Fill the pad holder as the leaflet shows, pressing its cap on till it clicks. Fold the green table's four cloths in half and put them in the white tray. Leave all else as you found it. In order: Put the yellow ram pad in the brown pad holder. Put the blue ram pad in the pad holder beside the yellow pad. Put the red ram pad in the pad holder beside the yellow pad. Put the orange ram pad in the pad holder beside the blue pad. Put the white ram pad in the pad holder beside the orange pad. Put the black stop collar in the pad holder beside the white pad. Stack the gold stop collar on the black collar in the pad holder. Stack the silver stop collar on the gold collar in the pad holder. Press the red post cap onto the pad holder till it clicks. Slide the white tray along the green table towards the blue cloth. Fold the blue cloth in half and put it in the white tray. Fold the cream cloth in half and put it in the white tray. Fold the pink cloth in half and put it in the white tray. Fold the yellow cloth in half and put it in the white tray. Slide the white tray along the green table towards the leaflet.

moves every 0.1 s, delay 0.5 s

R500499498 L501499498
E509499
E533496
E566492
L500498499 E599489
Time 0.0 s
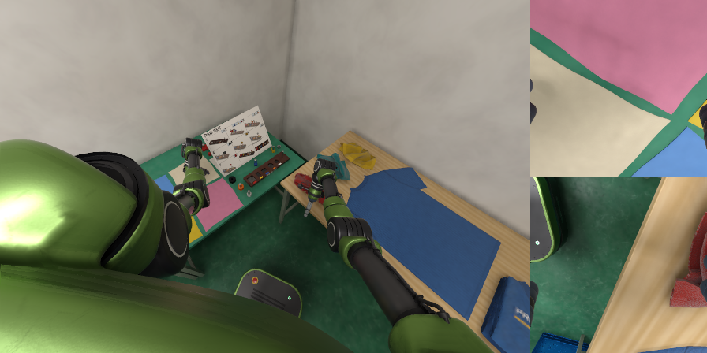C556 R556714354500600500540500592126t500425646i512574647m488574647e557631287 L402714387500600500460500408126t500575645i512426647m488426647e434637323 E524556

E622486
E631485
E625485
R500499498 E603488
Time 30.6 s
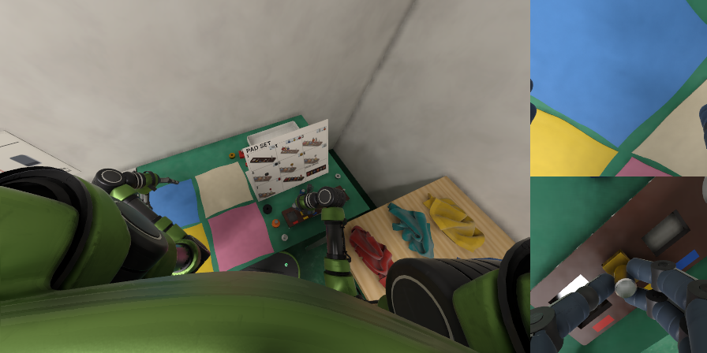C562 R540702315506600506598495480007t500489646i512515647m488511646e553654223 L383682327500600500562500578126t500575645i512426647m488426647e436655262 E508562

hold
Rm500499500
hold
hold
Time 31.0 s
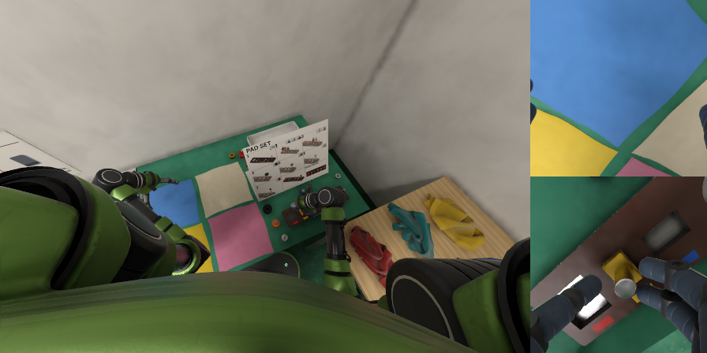C562 R540702315506600506598495480031t500476645i512526647m488524646e553654222 L383682327500600500562500578126t500575645i512426647m488426647e436655262 E508562

R500496499
R500492499
R501485499
R501479500
R501475504499500501500
R501475509499499501500
R503480517499497501500
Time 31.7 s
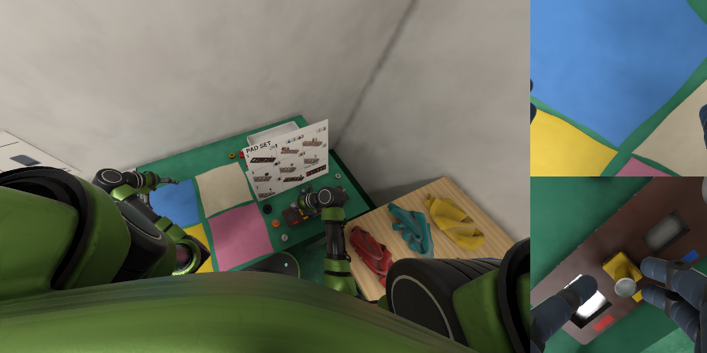C562 R540702315506600506598495480034t500474646i512526647m488525647e553654223 L383682327500600500562500578126t500575645i512426647m488426647e436655262 E508562

R504487524498496501500
R504494529498495502500
R504498530498494502500
R504500530498494503500
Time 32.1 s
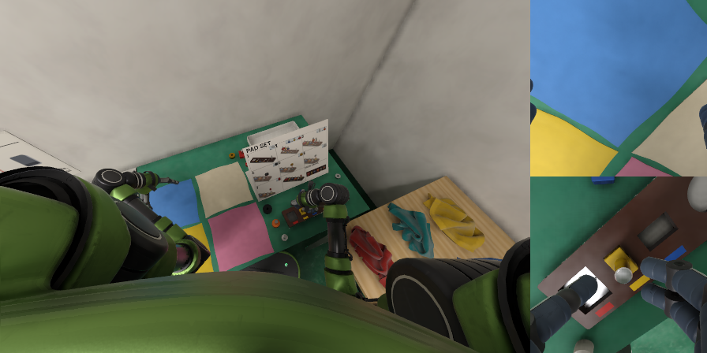C562 R540695316506600506598495480034t500474646i512526647m488525647e553654224 L383682327500600500562500578126t500575645i512426647m488426647e436655262 E508562

R504501530497494502500
R504504529498494502500
R504509527498495502500
R503517520499496502500
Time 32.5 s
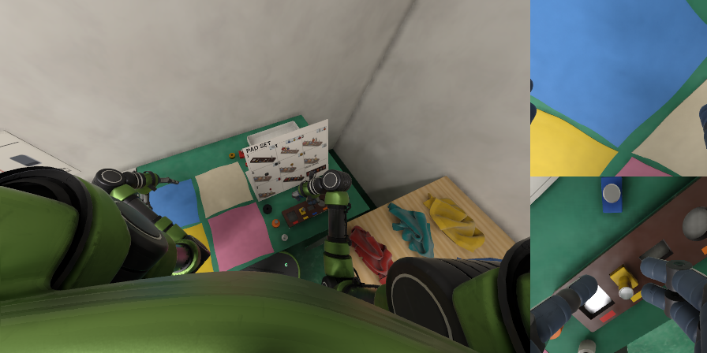C562 R541690325504600504599497486034t500474646i512526647m488525647e553656235 L383682327500600500562500578126t500575645i512426647m488426647e436655262 E508562

R502523512
R501526505
R501524501
R500519499
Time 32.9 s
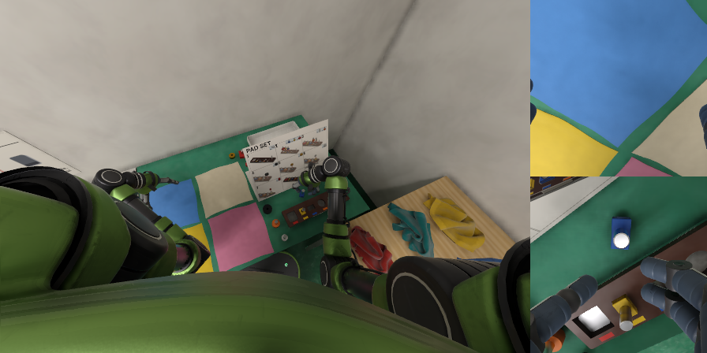C562 R543691336501600501600499493034t500474646i512526647m488525647e554655249 L383682327500600500562500578126t500575645i512426647m488426647e436655262 E508562

R500513498
R500507499
hold
hold
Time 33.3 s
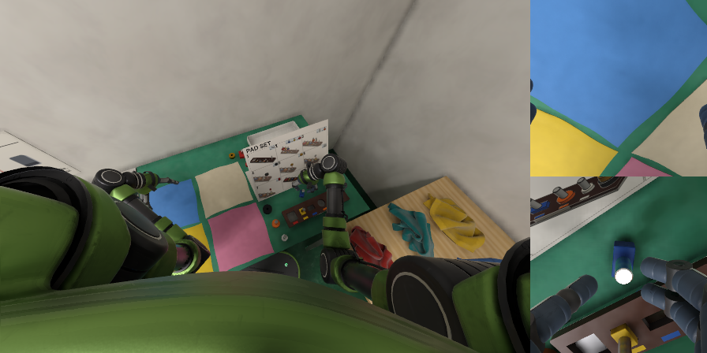C562 R543699340499600499600501496034t500474646i512526647m488525647e554655255 L383682327500600500562500578126t500575645i512426647m488426647e436655262 E508562

hold
Rt500505500i500496500m500496500
Ri500495500m500495500
Rt500505500i500495500m500495500
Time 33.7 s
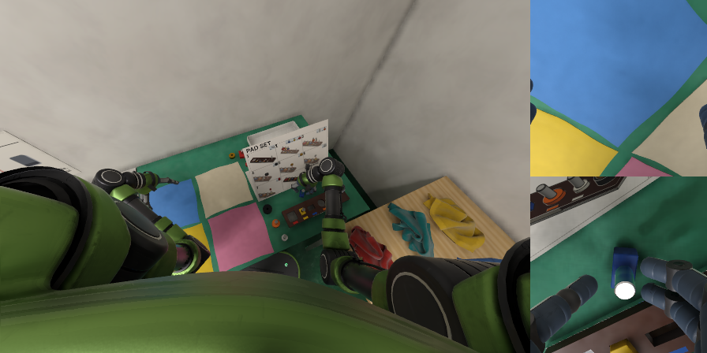C562 R543704340499600500600501496034t500474646i512526647m488525647e554655254 L383682327500600500562500578126t500575645i512426647m488426647e436655262 E508562

Rt500505500i500495500m500495500
Rt500505500i500495500m500495500
Rt500505500i500495500m500495500
Rt500505500i500495500m500495500
Rt500505500i500495500m500495500
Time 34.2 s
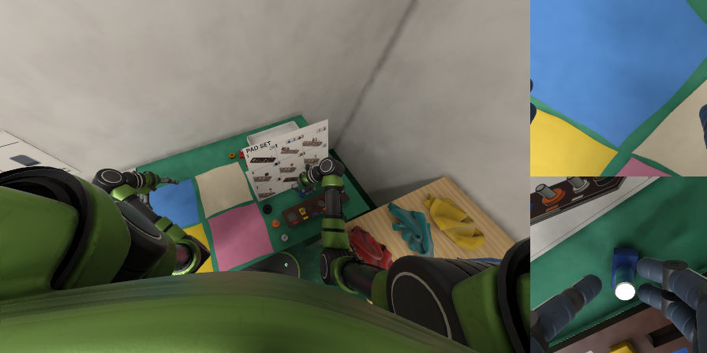C562 R543704340499600500600501496026t500478646i512522647m488522647e554655254 L383682327500600500562500578126t500575645i512426647m488426647e436655262 E508562

Rt500505500i500495500m500494500
Rt500506500i500495500m500494500
Rt500500499i500494500m500500499
Rt500505498i500497499m500495498
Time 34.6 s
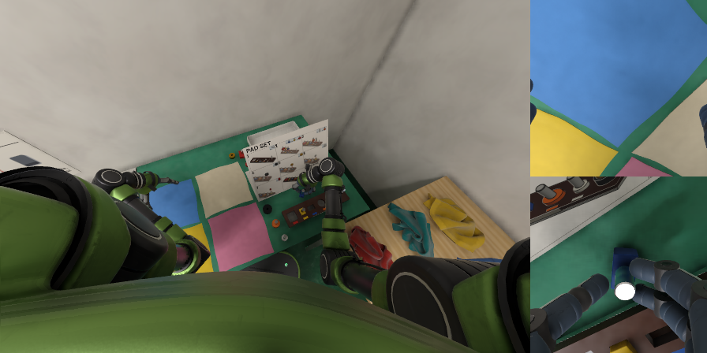C562 R543704340499600500600501496015t500484646i512516647m488516647e554655254 L383682327500600500562500578126t500575645i512426647m488426647e436655262 E508562

Rt500511495i500493496m500491496
Rt500513494i500493496m500490496
Rm500490496
Rt500511495i500492497m500489496
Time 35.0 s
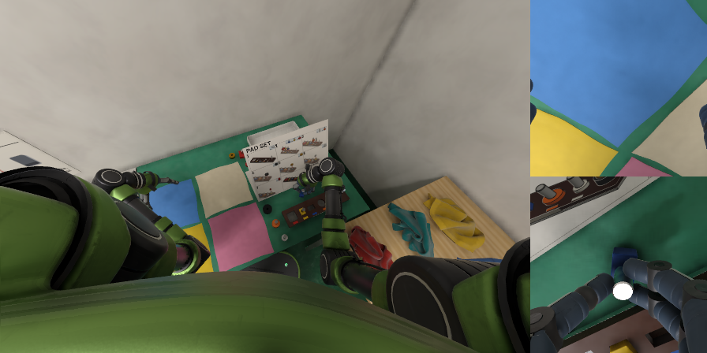C562 R543704340499600500600501496007t500488646i512512647m488513648e554655254 L383682327500600500562500578126t500575645i512426647m488426647e436655262 E508562

Rt500510496
hold
hold
R501496499
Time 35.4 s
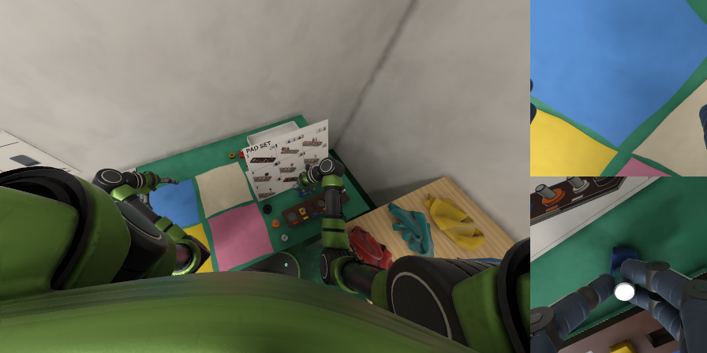C562 R543704340499600500600501496004t500490645i512511646m488512647e554655254 L383682327500600500562500578126t500575645i512426647m488426647e436655262 E508562

R501491499
R501484499
R501479498500501500500
R502478495500504500500
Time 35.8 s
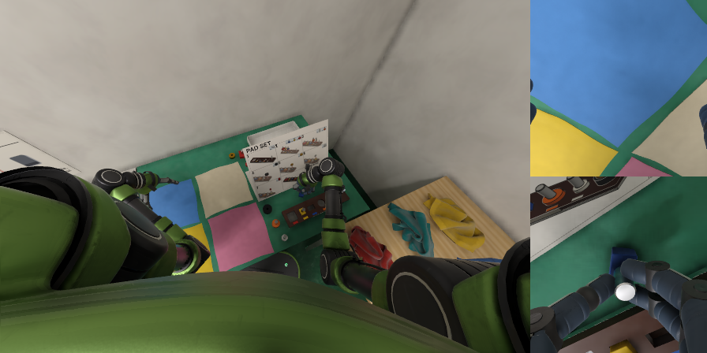C562 R543704340499600500600501496004t500490645i512510646m488512647e554655254 L383682327500600500562500578126t500575645i512426647m488426647e436655262 E508562

R504480491500507500500t500512495i500491496m500487495
R505486488500511500500t500513494i500490496m500486494
R506491488500515500500t500515493i500489495m500485494
R506496488500517500500
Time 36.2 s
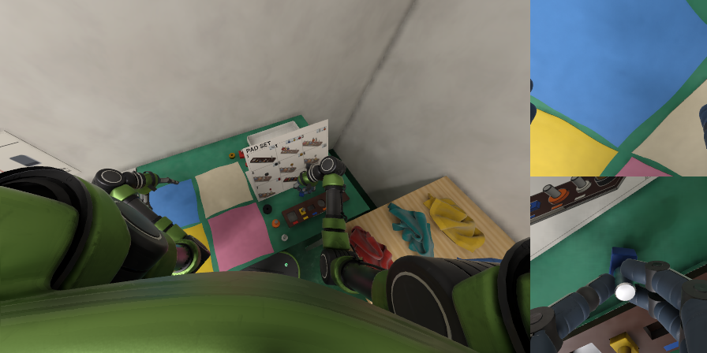C562 R543702340499600500600501496004t500490645i512510646m488512647e554655254 L383682327500600500562500578126t500575645i512426647m488426647e436655262 E508562

R506498488500518500500
R506499488500518500500
R506499487500518500500
R506499487500518500500
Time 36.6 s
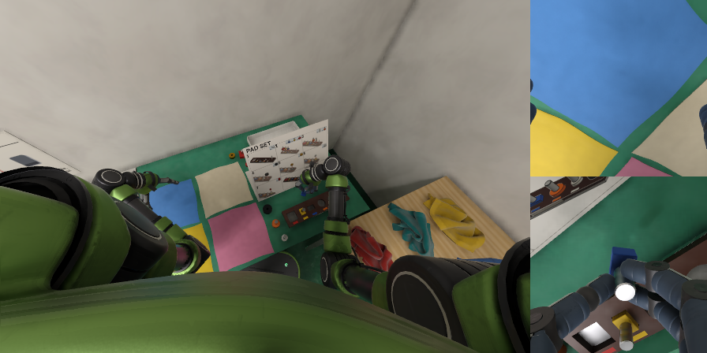C562 R544694337500600500599500486004t500490645i512510646m488512647e554655251 L383682327500600500562500578126t500575645i512426647m488426647e436655262 E508562

R506500487500518500500
R506500488500518500500
R506500488501518500500
R506499488501518500500
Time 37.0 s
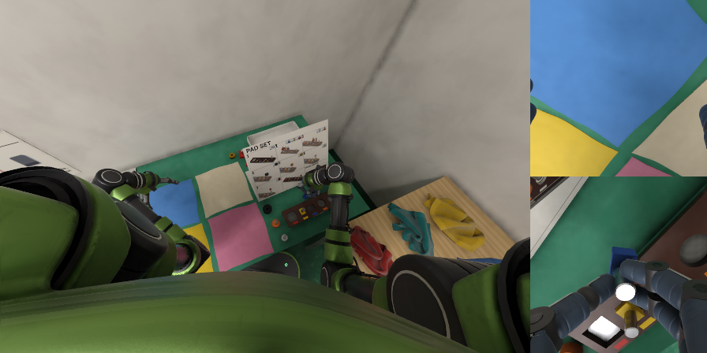C562 R546694334499600500593500464003t500490645i512510646m488512647e553656244 L383682327500600500562500578126t500575645i512426647m488426647e436655262 E508562

R506499487500518499500
R506500487500518500500
R506501487500518500500
R506502488500515500500
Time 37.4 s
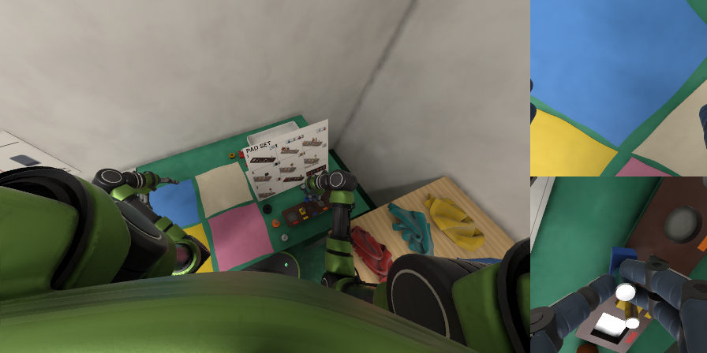C562 R549694329499600500583500444003t500490645i512510646m488512647e552656237 L383682327500600500562500578126t500575645i512426647m488426647e436655262 E508562

R506503488500512500500
R504506491500507500500
R503507494
R501506497
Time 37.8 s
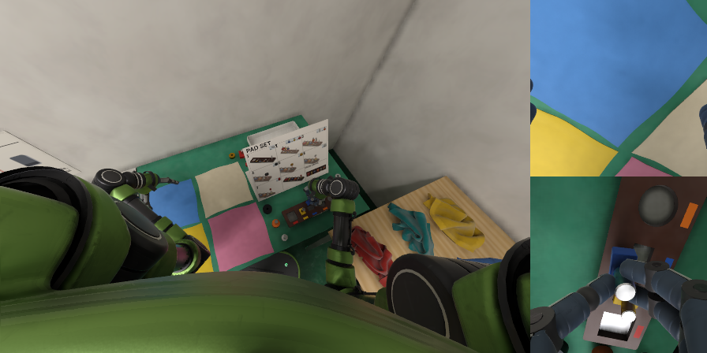C562 R551694325499600500568501427003t500490645i512510646m488512647e551655229 L383682327500600500562500578126t500575645i512426647m488426647e436655262 E508562

hold
hold
hold
hold
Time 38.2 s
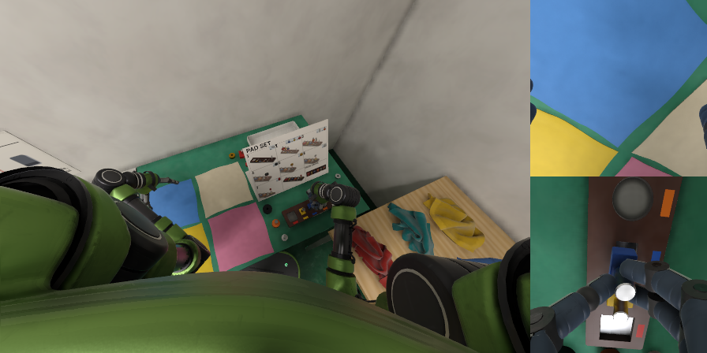C562 R552695322499600500557501418003t500490645i512510646m488512647e550654223 L383682327500600500562500578126t500575645i512426647m488426647e436655262 E508562

R501501499499499499500
R501502499498498499500
R501502499497498499500t500514494i500490496m500484493
R500502499497497499500
R500502499497497499500
R500502499497497500500
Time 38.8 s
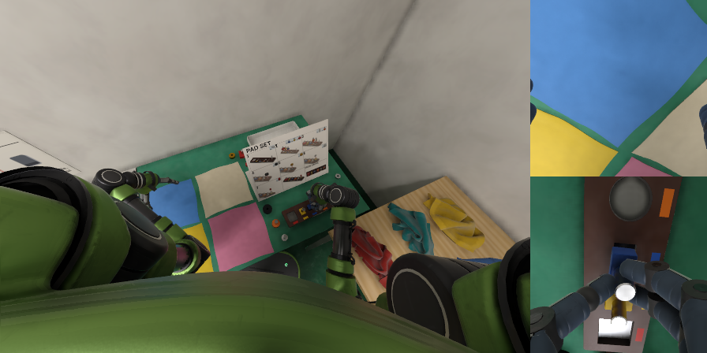C562 R552697321499600500557500418003t500490645i512510646m488512647e550654223 L383682327500600500562500578126t500575645i512426647m488426647e436655262 E508562

R501503499
R501504499
R501505499
R500505499
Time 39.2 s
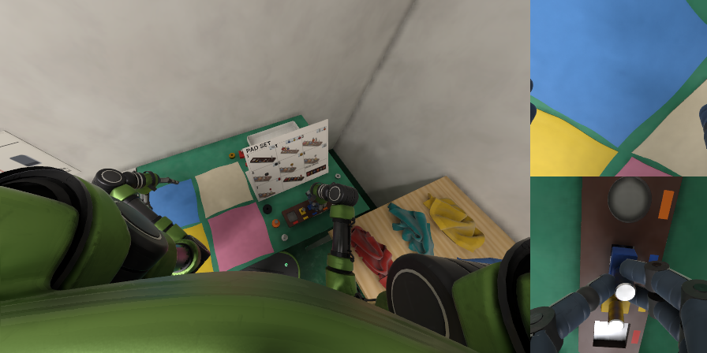C562 R553698321501600497560497420003t500490645i512510646m488512647e551654224 L383682327500600500562500578126t500575645i512426647m488426647e436655262 E508562

R500505499
R500505499
R501505499
R501505499
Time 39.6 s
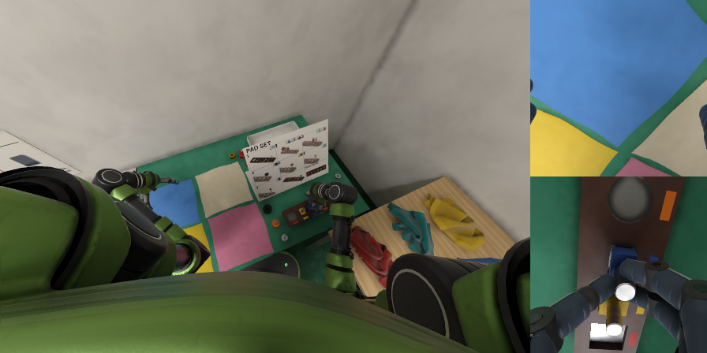C562 R553699321501600494561495421003t500490645i512510646m488512647e551655226 L383682327500600500562500578126t500575645i512426647m488426647e436655262 E508562

R500505499
R500505499
R500499499
hold
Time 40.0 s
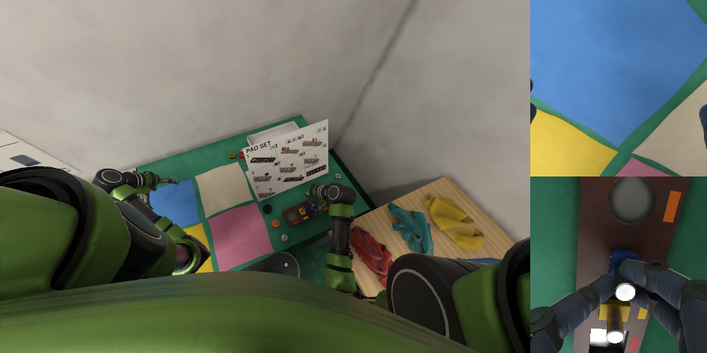C562 R553701321501600494561495421003t500490645i512510646m488512647e551655226 L383682327500600500562500578126t500575645i512426647m488426647e436655262 E508562

hold
hold
hold
hold
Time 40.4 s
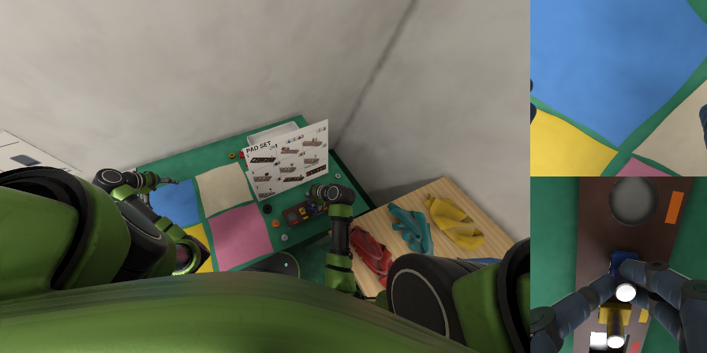C562 R553702322501600495561495421003t500491645i512510646m488512647e551655226 L383682327500600500562500578126t500575645i512426647m488426647e436655263 E508562

Rt500507497i500494498m500491497
Rt500501500i500499500m500499500
Rt500499500i500501500m500501500
Rt500498500i500503500m500502500
Rt500497499i500504499m500503499
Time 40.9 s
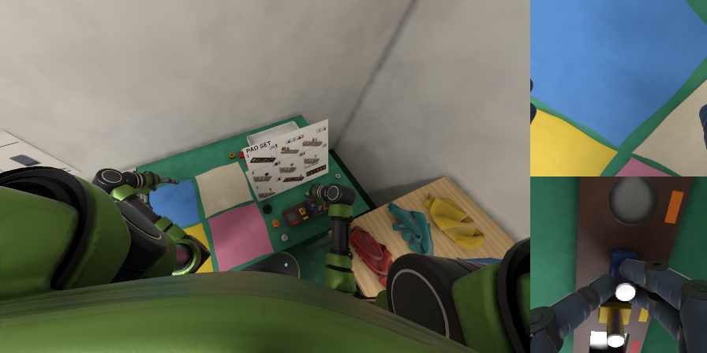C562 R553702322501600494561495421003t500490645i512510646m488512647e551655226 L383682327500600500562500578126t500575645i512426647m488426647e436655262 E508562

R501500498t500492500i500508500m500507500
Rt500486500i500515500m500514499
Ri500512501m500511500
Ri500506500m500505499
hold
Rm500499500
hold
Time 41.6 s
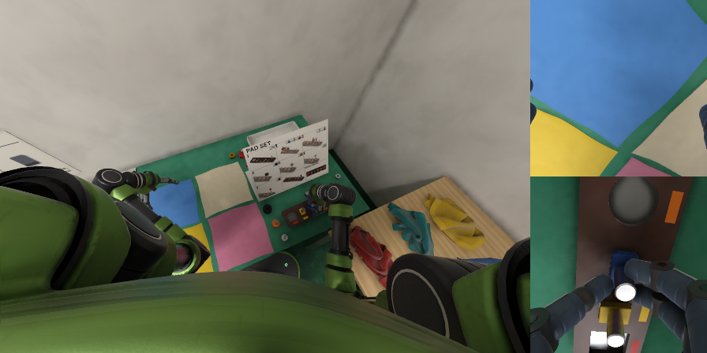C562 R553702321501600494561495421013t500486645i512515646m488517647e551655226 L383682327500600500562500578126t500575645i512426647m488426647e436655262 E508562

hold
R500495499 L504499503500502500500t500495500i500505500m500505500
R500490499 L508499508500503500500t500491500i500509500m500509500
R500482500 L514498516500506500500t500493502i500502501m500502501
R501477499 L519497523500509500500t500487503i500510502m500510502
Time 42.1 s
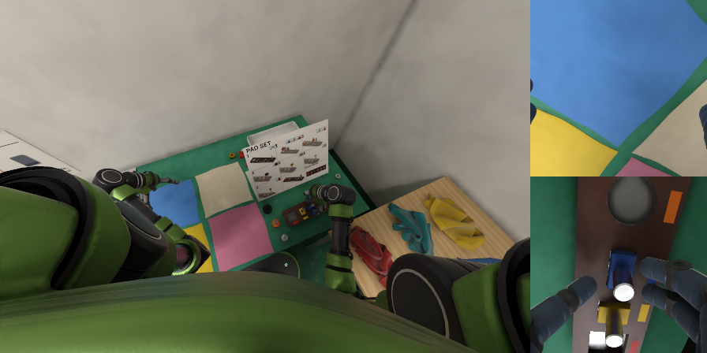C562 R553702321501600494561495421034t500474645i512525646m488526646e551655226 L383682327500600500562500578126t500575645i512426647m488426647e436655262 E508562

R506471499 L524497530500512500500t500495499i500507499m500507499
R512470497 L527497534500513500500t500493498i500509499m500509499
R521475497500501500500 L529497535501513500500t500495498i500507499m500507499
R530483495501502500500 L530496536501514500500t500490499i500510499m500510499
R535491495501502500500 L530497535501514500500t500489500i500511500m500511500
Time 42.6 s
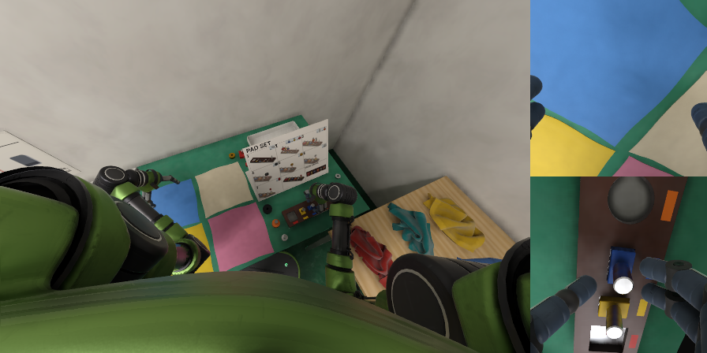C562 R553699321501600494561495421034t500474645i512525646m488525646e551655226 L386682330500600500565500576118t500568646i512432647m488432647e435655263 E508562

R537496494501502500500 L530496536500514500500t500488500i500511500m500511500
R537498495501502499500 L530497536500514499500t500488500i500512500m500512500
R537499494501503499500 L530496536500514499500t500488500i500512500m500512500
R537499494501503500500 L530497536501514499500t500488500i500512500m500512500
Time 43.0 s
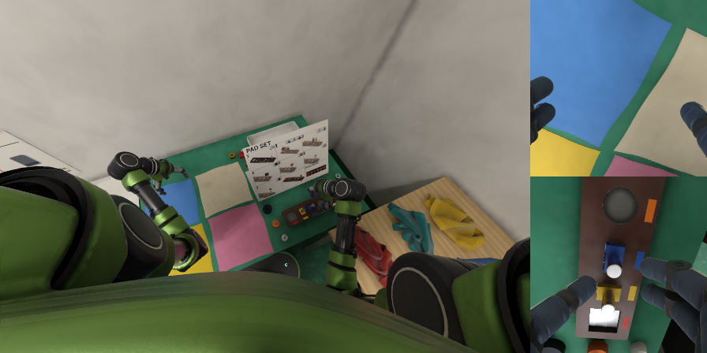C562 R556689321501600495561495421034t500474645i512525646m488525646e551655228 L395681342500600500576501565099t500558646i512442647m488442647e434654268 E508562

R538499494501503500500 L530497535501514500500t500494500i500504500m500504500
R538499494502502500500 L531498534501514500500t500483496i500513498m500513498
R537499495502502500500 L533498533501513500500t500495500i500505500m500505500
R534499495501502500500 L534498533501513500500i500505500m500505500
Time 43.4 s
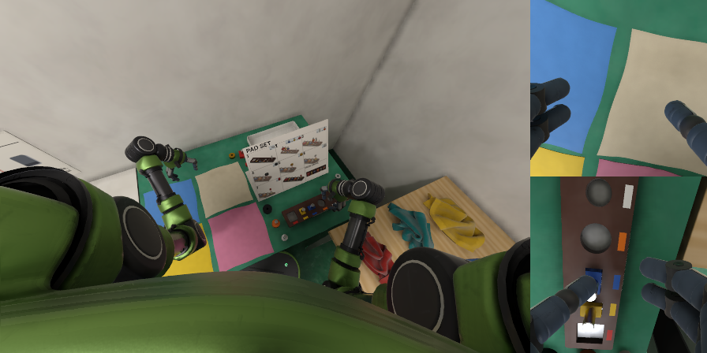C562 R569687319500600496559497419034t500474645i512525646m488525646e549655230 L406680355499600499586501551071t500544646i512456647m488456647e432653276 E508562

R531498495501502499500 L535499532500514500500t500493499i500506499m500506499
R524499496 L535500530500514500500t500501500i500501500m500501500
R516499497 L536501528500514499500
R509499498500501500500 L538502526501514499500t500505501
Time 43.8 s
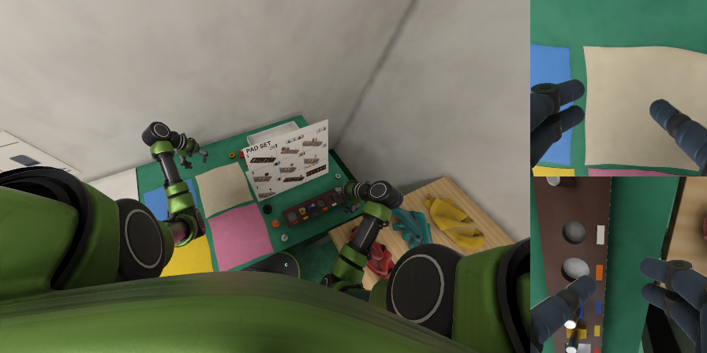C562 R581686318500600498556498417034t500474645i512525646m488525646e549656234 L415680367500600500593500537052t500534646i512465647m488465647e431650286 E508562

L539502525501514499500
L540503524501514500500
L541504523501514500500
L541505522500514500500
